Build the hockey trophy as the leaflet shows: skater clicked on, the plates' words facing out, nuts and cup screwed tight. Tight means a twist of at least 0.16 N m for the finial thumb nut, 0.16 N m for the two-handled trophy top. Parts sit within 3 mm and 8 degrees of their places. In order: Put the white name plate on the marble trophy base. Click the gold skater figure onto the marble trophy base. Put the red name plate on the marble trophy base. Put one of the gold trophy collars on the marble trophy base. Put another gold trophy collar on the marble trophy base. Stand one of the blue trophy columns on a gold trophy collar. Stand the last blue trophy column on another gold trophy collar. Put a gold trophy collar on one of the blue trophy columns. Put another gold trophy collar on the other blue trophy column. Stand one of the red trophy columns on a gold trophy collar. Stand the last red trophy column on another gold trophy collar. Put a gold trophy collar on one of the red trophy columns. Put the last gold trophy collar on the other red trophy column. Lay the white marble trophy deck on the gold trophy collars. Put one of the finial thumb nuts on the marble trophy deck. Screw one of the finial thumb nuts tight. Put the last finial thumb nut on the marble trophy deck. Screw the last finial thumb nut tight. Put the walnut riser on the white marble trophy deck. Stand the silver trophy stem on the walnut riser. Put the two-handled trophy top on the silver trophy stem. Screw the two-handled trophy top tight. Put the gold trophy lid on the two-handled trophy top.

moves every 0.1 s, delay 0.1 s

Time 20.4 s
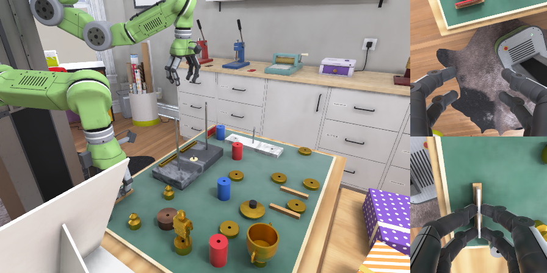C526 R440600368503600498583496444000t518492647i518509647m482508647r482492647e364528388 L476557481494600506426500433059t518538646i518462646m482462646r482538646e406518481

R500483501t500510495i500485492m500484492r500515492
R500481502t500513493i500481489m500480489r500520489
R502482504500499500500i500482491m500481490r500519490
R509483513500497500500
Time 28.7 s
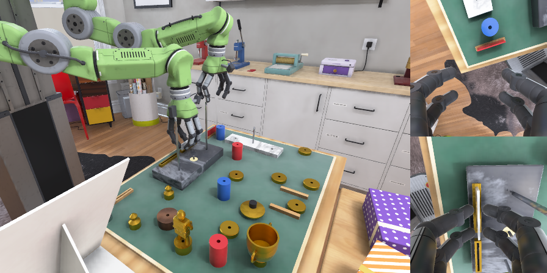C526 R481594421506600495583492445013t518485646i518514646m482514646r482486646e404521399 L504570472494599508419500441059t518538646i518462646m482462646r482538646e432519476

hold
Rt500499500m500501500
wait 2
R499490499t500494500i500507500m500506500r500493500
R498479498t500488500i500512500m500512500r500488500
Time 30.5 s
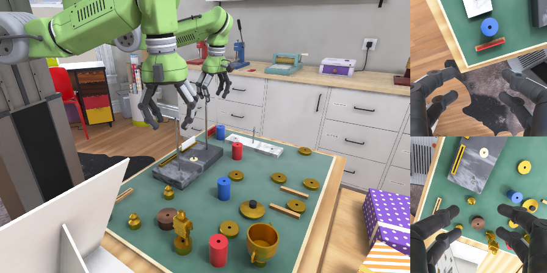C526 R478556374504600503600496491050t518467646i518533646m482533646r482467646e400512382 L504570472494599508419500441059t518538646i518462646m482462646r482538646e432519476

R508518439498479501500
R509523442498480501500
R508525447498482501500
R507524454498484500500
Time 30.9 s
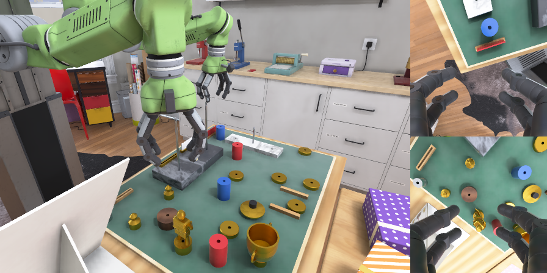C526 R482563347501600502598499522050t518467646i518533646m482533646r482467646e410514371 L504570471494599508419500441059t518538646i518462646m482462646r482538646e432519476

R504523469498488499500
R501522485498493499500
R499521495
R499520500
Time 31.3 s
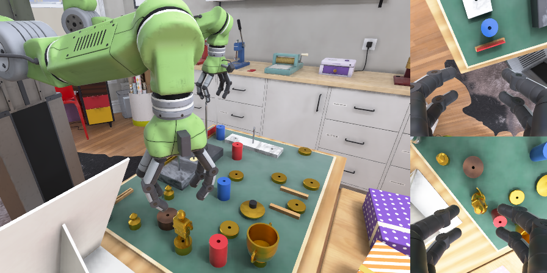C526 R485573333500600501592500540050t518467646i518533646m482533646r482467646e415517365 L504570471494599508419500441059t518538646i518462646m482462646r482538646e432519476

R500513501499500499500
hold
hold
hold
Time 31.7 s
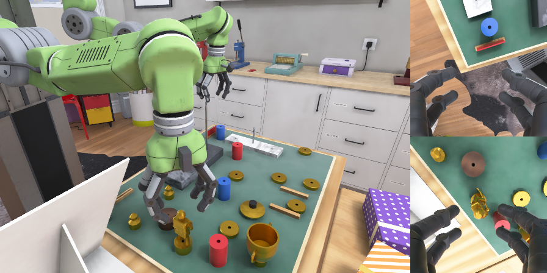C526 R485578333500600500592500540050t518467646i518533646m482533646r482467646e414519365 L504570471494599508419500441059t518538646i518462646m482462646r482538646e432519476

hold
hold
R499500501
R499500502
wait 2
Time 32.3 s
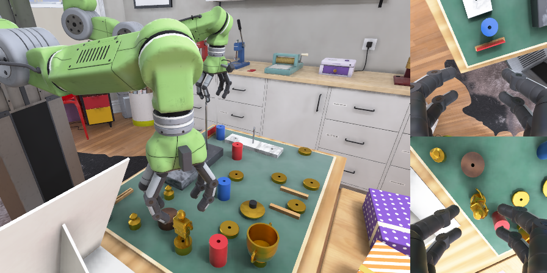C526 R485578333500600500592500540050t518467646i518533646m482533646r482467646e414519365 L504570471494599508419500441059t518538646i518462646m482462646r482538646e432519476

hold
R499505500e502495499
R498510500500499500500e502498499 Le502496500
R498516500
R499522500
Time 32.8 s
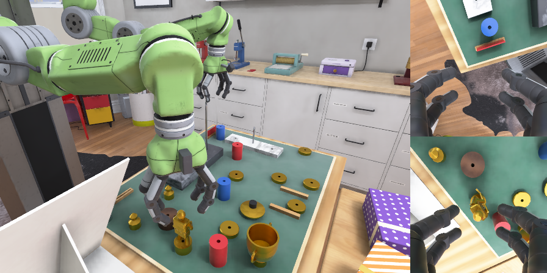C526 R485580333500600500591500541050t518467646i518533646m482533646r482467646e414518365 L504570471494599508419500441059t518538646i518462646m482462646r482538646e432518476

R500525500
R499529501
R498530501
R498529500
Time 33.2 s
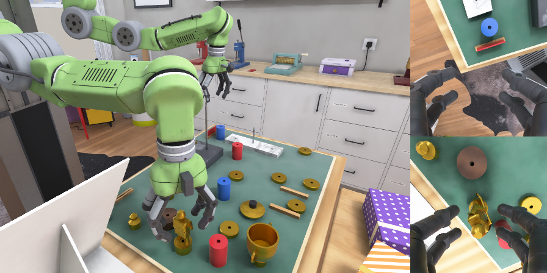C526 R485591333500600501591500541050t518467646i518533646m482533646r482467646e415522365 L504570471494599508419500441059t518538646i518462646m482462646r482538646e432518476

R499525500
R499520500
R499512501
hold
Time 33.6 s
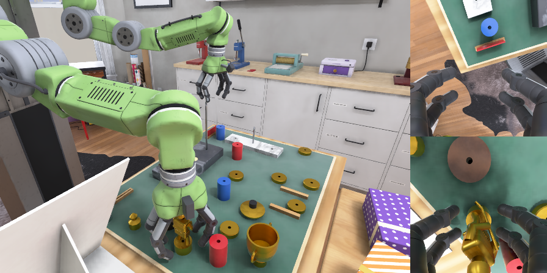C526 R485602333500600500591500541050t518467646i518533646m482533646r482467646e416524364 L504570471494599508419500441059t518538646i518462646m482462646r482538646e432518476

hold
hold
Rt500505500i500495500m500495500r500505500
R498501500500499500500t500510500i500489500m500489500r500511500
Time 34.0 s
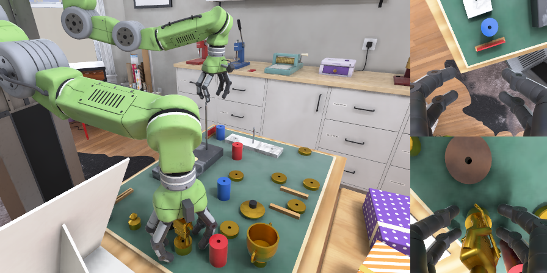C526 R485603333500600500591500541050t518467646i518533646m482533646r482467646e416524364 L504570471494599508419500441059t518538646i518462646m482462646r482538646e432518476

Rt500511500i500489500m500488500r500512500
Rt500511500i500489500m500488500r500512500
Rt500511500i500489500m500489500r500511500
Rt500502500i500496499m500496499r500504499
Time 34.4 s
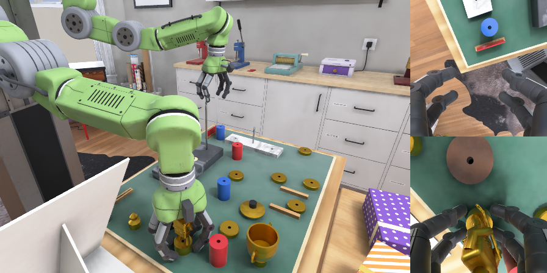C526 R485603333500600500591500542028t518479646i518522646m482521647r482478646e416524364 L504570471494599508419500441059t518538646i518462646m482462646r482538646e432518476

Rt500509497i500486495m500485495r500514495
R499499501t500516493i500477490m500476489r500524489
R499491501499497500500t500520491i500472487m500472486r500528486
R500482501499492500500t500519491i500474487m500473486r500527486
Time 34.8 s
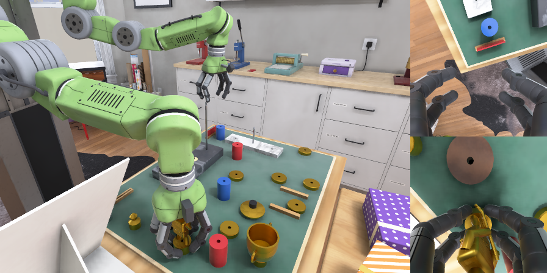C526 R485603333500600500591500542013t519485645i518514645m482513645r482486645e416524364 L504570471494599508419500441059t518538646i518462646m482462646r482538646e432518476

R500472502500484500500t499515493i500478490m500478489r500523489
R501466506501477500500t499511495i500483493m500483492r500518492
R506466521500472500500t499513494i500481492m500482491r500520491
R512470536500469500500t499514494i500479491m500480490r500522490
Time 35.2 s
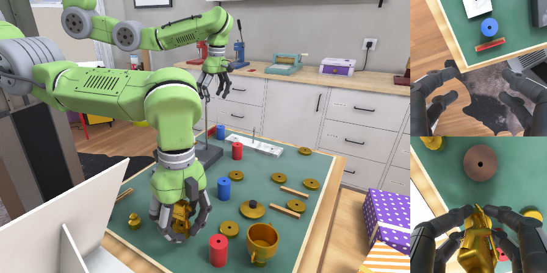C526 R485591334501600500579500561012t519486645i518514645m482512645r482486645e414523366 L504570471494599508419500441059t518538646i518462646m482462646r482538646e432518476

R515476548500470501500t499515493i500478489m500479489r500523489
R516482554500471501500i500478490m500479490r500522490
R514487557501472501500t499514494i500479490
R510490559501472501500m500480490
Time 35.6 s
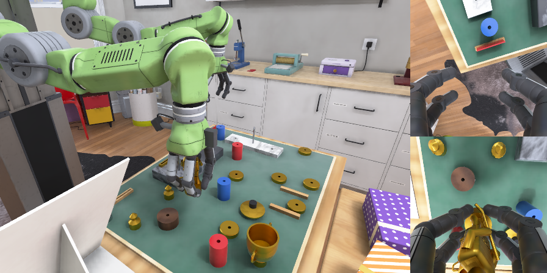C526 R491580353501600499545501590011t519486645i518514645m482512645r482487645e415521374 L504570471494599508419500441059t518538646i518462646m482462646r482538646e432518476

R503494559501472500500
R498497559501472500500
R493500559500472500500
R491502557500472500500t499513494i500480491m500481491r500521491
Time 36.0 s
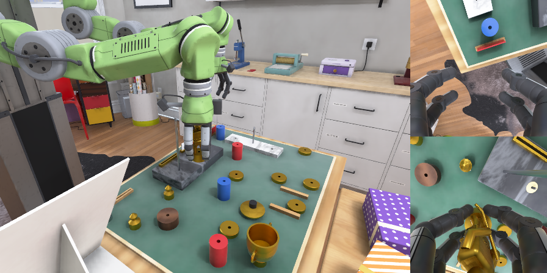C526 R492577380500600500503500600012t519486645i518514645m482512645r482487645e415521384 L504570472494599508419500441059t518538646i518462646m482462646r482538646e432518476

R490506551501474500500
R491508542501478500500
R494514527501483501500t499511495i500484493m500484493r500517492
R497518513501489500500t499509497i501486495m501487495r501515494
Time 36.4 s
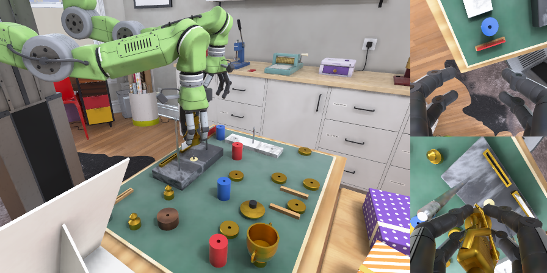C526 R488579402501600499465501594012t519486645i518514645m482512645r482486645e411524392 L504570472494599508419500441059t518538646i518462646m482462646r482538646e432518476

R498520504501494500500t499508497i501487495m501488495r501513495
R498518500
R499511499t499509496m501487494r501514494
R499504500500500499500t500508497i501488495m501488495r501513495
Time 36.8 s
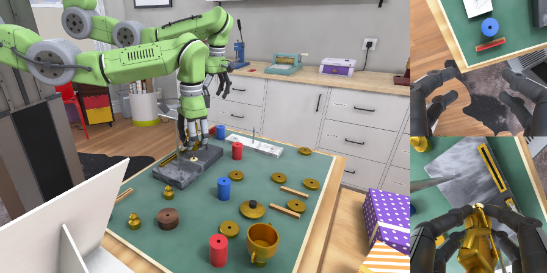C526 R487587406499600500455500589013t519486646i518514645m482513646r482486645e411526394 L504570472494599508419500441059t518538646i518462646m482462646r482538646e432518476

Ri501488495m501488495r501512495
Rm501488495r501512495
Rm501489495r501512495
hold
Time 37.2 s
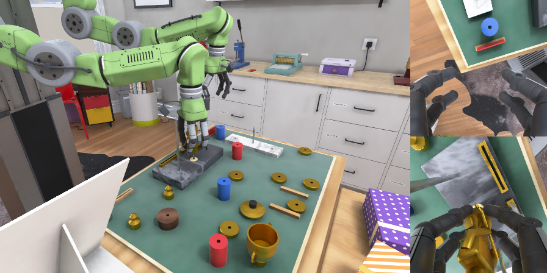C526 R487588406500600500455500589013t519486646i518514645m482513646r482486645e411527394 L504570472494599508419500441059t518538646i518462646m482462646r482538646e432518476

R499500498
Ri501489496m501489496r501512495
hold
hold
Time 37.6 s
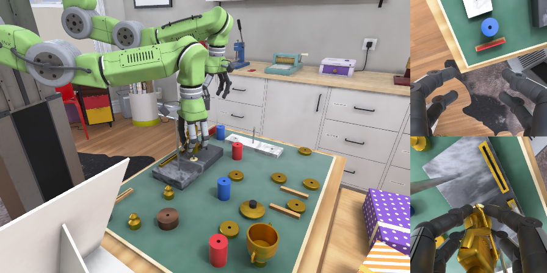C526 R487588405500600500455500589013t519486646i518514645m482513645r482486645e411527394 L504570472494599508419500441059t518538646i518462646m482462646r482538646e432518476

R499505500498499500500
R499509500497498499500
R499510500
R499510500
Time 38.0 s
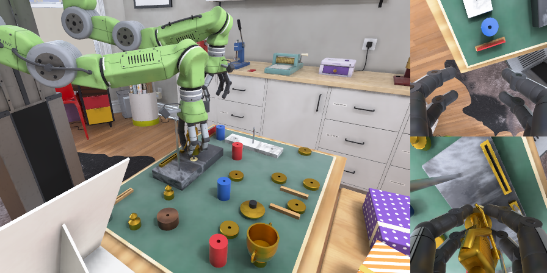C526 R488590405501600497453503588013t519486646i518514645m482513646r482486645e411527394 L504570472494599508419500441059t518538646i518462646m482462646r482538646e432518476

R499509500
R498509500
R498509500
R499509499
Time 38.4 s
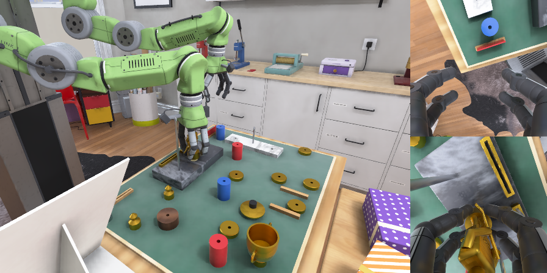C526 R488594405501600497453503588013t519486646i518514645m482513646r482486645e411528394 L504570472494599508419500441059t518538646i518462646m482462646r482538646e432518476

R499508499t499507497i501489495m501489495r501511495
R499508499
Rt499508497i501487495m501487495r501513495
R498506499499500500500t499511495i501483493m501483493r501517493
